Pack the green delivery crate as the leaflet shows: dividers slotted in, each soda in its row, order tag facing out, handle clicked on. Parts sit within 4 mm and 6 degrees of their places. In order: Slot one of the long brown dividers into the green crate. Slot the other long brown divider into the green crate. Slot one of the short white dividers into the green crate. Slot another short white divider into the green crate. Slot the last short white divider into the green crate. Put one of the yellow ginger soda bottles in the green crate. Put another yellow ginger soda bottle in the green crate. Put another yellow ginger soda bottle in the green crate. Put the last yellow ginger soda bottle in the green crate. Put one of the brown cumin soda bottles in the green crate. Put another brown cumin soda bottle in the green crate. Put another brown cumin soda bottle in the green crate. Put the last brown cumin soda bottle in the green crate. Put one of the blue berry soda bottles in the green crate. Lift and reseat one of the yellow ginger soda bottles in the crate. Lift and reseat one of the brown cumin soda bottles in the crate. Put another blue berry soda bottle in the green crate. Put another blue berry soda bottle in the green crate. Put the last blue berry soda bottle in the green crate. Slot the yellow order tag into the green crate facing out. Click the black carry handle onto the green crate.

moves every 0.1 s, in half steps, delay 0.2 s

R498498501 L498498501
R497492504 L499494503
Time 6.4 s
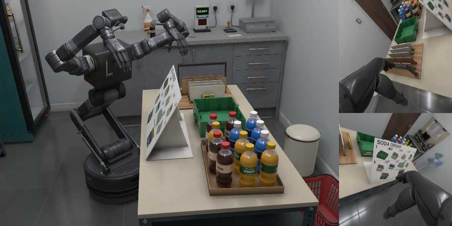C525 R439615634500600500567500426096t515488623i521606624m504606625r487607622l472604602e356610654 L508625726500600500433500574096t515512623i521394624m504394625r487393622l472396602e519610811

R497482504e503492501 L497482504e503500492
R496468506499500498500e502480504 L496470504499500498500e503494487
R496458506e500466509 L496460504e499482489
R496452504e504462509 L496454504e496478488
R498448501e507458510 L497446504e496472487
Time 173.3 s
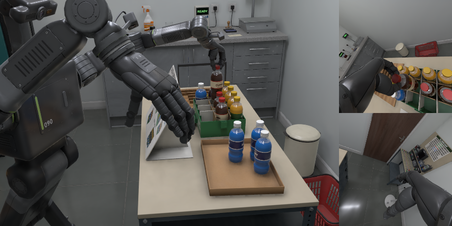C525 R491567382500600500592500460096t515488623i521606624m504606625r487607622l472604602e405563373 L551614610499600500427500432021t515470624i524434625m506435625r490458556l478458551e458583612

L497512499497500499500
L497528499
L497542499
L497556499
L497564499
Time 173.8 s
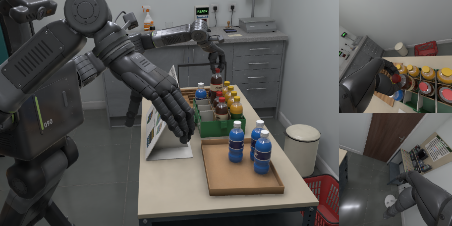C525 R490567382500600500592500460096t515488623i521606624m504606625r487607622l472604602e405563373 L551619610500600499427499432021t515470624i524434625m506435625r490458556l478458551e457584613

L497564499
L497558499
L495546498
L495534498
L496518497
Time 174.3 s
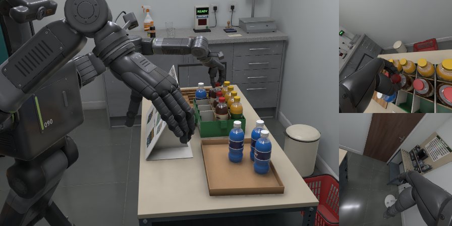C525 R491567382500600500592500460096t515488623i521606624m504606625r487607622l472604602e405563373 L551636611499600499427499432021t515470624i524434625m506435625r490458556l478458551e456587614

L497508499
hold
hold
hold
L497500499t500494498i500503499m500504498
Lt500499500i500501500m500501500
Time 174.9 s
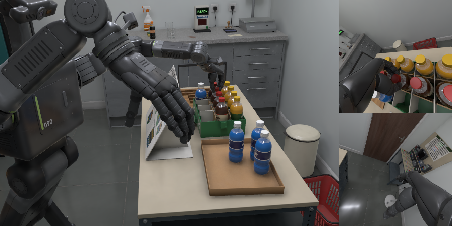C525 R490567382500600500592500460096t515488623i521606624m504606625r487607622l472604602e405563373 L551640610500600499427499432021t515470624i524434625m506435625r490458556l478458551e456588614

Lt500501500i500499500m500499500
Lt500501500i500498500m500498500
L497498499t500502500i500497500m500497500
L497490499t500503500i500497500m500497500
L496468497t500508500i500492500m500493500r500500503l500501503
L498444492i500494500r500501504
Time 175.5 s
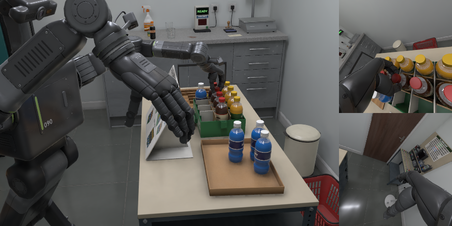C525 R490567382500600500592500460096t515488623i521606624m504606625r487607622l472604602e405563373 L551641611500600499427499432026t515473624i524431625m506432625r490458556l478458551e456588614

L500436464502502499500i500497500r501503504l501502506
L500444433502506499500t500502500m500499500r500501505l501501503
L504466409500508500500r500500504l500500503e528476479
L505486397500508500500r500499503l500500502e532472475
L505496393500508500500r500500502e538470468
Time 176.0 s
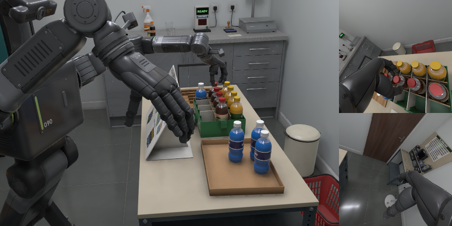C525 R490567382500600500592500460096t515488623i521606624m504606625r487607622l472604602e405563373 L552628601500600499425500434040t515480624i524425625m506425625r490460562l478460556e458586613

L504500391500508500500r500500502e540476464
L504498391500510500500l501500501e539480463
L504498391500510500500r500500501e543478456
L504498391500510500500e546474448
L504496391500508500500l500501501
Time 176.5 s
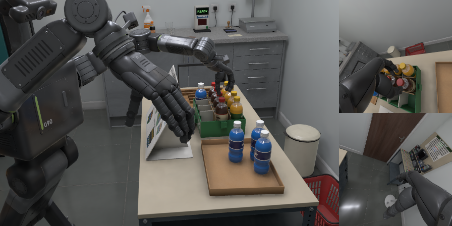C525 R491567382500600500592500460096t515488623i521606624m504606625r487607622l472604602e405563373 L554628572500600500420500440040t515481624i524425625m506425625r490460566l479460558e467579604

L503496389500508500500
L504498391500510500500
L505498393500510500500
L503498394500510500500
L502500401500510500500e532484430
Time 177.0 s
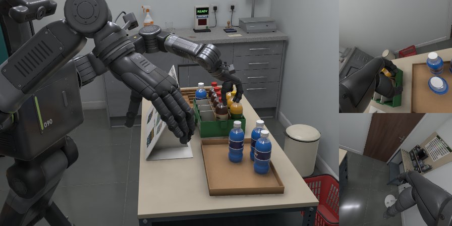C525 R490567382500600500592500460096t515488623i521606624m504606625r487607622l472604602e405563373 L556628543500600500415500447040t515481624i524425625m506425625r490460566l479461560e479574589

L501506412499508498500
L501518439499504498500
L501526466
L500520487
L497506499
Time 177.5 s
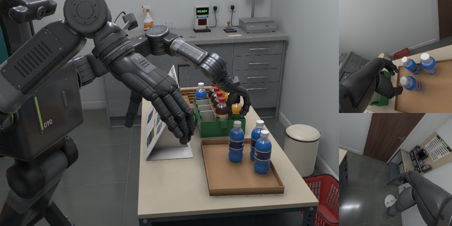C525 R490568381500600500592500460096t515488623i521606624m504606625r487607622l472604602e405563373 L558631521500600501412500453040t515481624i524425625m506425625r490460566l479461560e487572573

hold
hold
hold
hold
L500498500
L499498503
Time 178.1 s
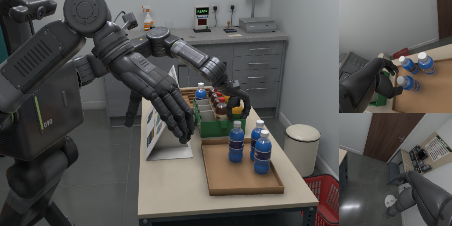C525 R490567382500600500592500460096t515488623i521606624m504606625r487607622l472604602e405563373 L558633520500600500412500453040t515481624i524425625m506425625r490460566l479461560e488573572

hold
L498498501
hold
hold
L495522498t500494500i500505500m500506500
L494544496t500489500i500511500m500511500
